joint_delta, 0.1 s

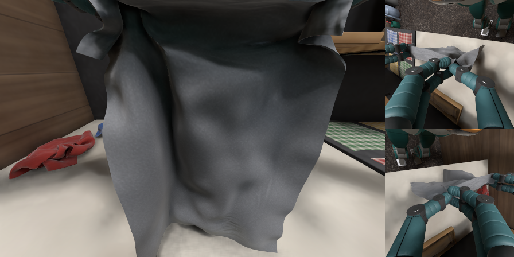R joints 66 55 -20 124 114 -95 -2, 312 -91 294, -16 56 -82, 12 83 54, 0, tips 0 -4 145, 12 5 144, -12 5 147. L joints 79 64 -39 124 118 -78 -5, 314 58 293, -16 -56 -81, -12 83 -55, 0, tips 0 7 145, 12 -5 145, -12 0 146. Torso joints 479. Base. Head 0 25. Camera 200 0 246, 91 0 -42, 0 -100 0

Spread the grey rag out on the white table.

R498493479485459494467500t500524485i500486492m500477488 L497487481483461493475500t500477486i500516492m500519489 B500500500
